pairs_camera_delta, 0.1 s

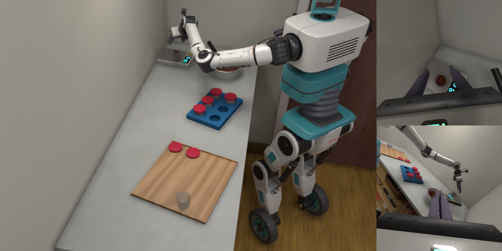R 457 -475 1970, -93 36 -8, -36 -84 40, 3. L -64 -466 2103, -27 14 95, 93 -23 29, 67. Base. Camera 1091, 1 -78 -63

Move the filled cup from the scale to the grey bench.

R: position x=+0 y=+0 z=+0 grip=-3 | L: position x=+0 y=+3 z=+3 rotation rx=+0.0 ry=-0.1 rz=+0.0 | base forward=+0 left=+0 turn_left=+0.0
